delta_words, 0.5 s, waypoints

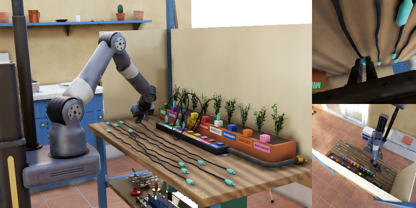R -110 465 2012, -30 73 61, -89 3 -46, 11. Base. Camera 505, -1 19 98, 100 4 0

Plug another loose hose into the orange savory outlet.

R right 14 up 92 near 17 tipnear 10 ccw 9 tipright 15 close 10
